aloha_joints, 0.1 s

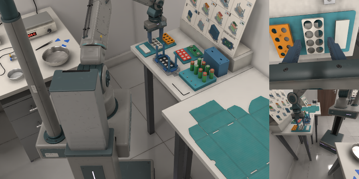R joints 2 56 -36 84 38 53 100, 601 -245 851, 0 1 -100, -51 86 1, 56. Torso joints 524. Base. Camera -835 -232 1899, 71 6 -70, 2 -100 -6
[0.040, 0.974, -0.628, 1.465, 0.665, 0.923, 1.739, 0.51, 0.524, 0.000, 0.000, 0.000]

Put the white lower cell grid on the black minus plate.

[0.047, 0.991, -0.618, 1.466, 0.674, 0.905, 1.732, 0.51, 0.524, 0.000, 0.000, 0.000]
